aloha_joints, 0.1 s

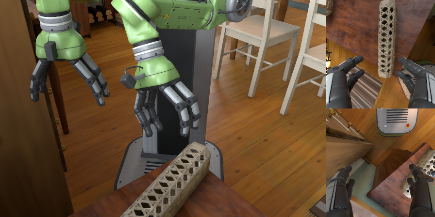R joints -1 -41 87 63 126 140 37, 418 -190 207, 0 0 -100, 0 100 0, 126, tips 18 -74 147, 18 74 147, -18 74 147, -18 -74 147. L joints -40 -21 61 64 110 124 -128, 454 34 164, 33 32 -89, -41 -80 -44, 80, tips 18 48 147, 18 -48 146, -18 -48 146, -18 48 147. Torso joints 686. Camera 958 82 549, -83 -10 -55, -12 99 0
[-0.693, -0.373, 1.067, 1.121, 1.913, 2.160, -2.239, 0.63, 0.018, 0.048, 0.147, 0.018, -0.048, 0.146, -0.018, -0.048, 0.146, -0.018, 0.048, 0.147, -0.021, -0.708, 1.511, 1.099, 2.198, 2.447, 0.648, 1.00, 0.018, -0.074, 0.147, 0.018, 0.074, 0.147, -0.018, 0.074, 0.147, -0.018, -0.074, 0.147, 0.686]

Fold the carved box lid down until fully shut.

[-0.701, -0.376, 1.115, 1.105, 1.870, 2.221, -2.283, 0.64, 0.018, 0.048, 0.146, 0.018, -0.048, 0.146, -0.018, -0.048, 0.146, -0.018, 0.048, 0.146, -0.022, -0.707, 1.511, 1.099, 2.198, 2.447, 0.648, 1.00, 0.018, -0.074, 0.147, 0.018, 0.074, 0.147, -0.018, 0.074, 0.147, -0.018, -0.074, 0.147, 0.686]
